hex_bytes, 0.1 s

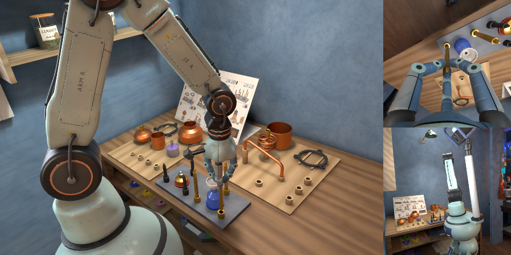R 40 528 623, -1 100 0, 17 0 99, 7, tips 0 -12 146, 10 6 146, -9 5 146. Base. Camera 1472, -4 49 87, 100 8 0

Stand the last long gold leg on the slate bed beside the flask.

8057F681F800800800FFF8008008008037F07FE80180D80C800800800
